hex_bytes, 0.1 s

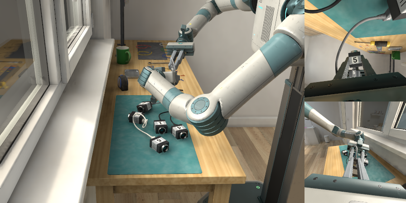R 106 447 1342, -29 31 -90, -93 12 34, 14. L 104 502 1334, 40 32 86, -91 23 35, 44. Base. Camera 611, 1 42 91, 100 -3 0

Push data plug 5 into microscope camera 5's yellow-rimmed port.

8017F7813800800800FFF7FA7FF7FB800800800BCC800800800
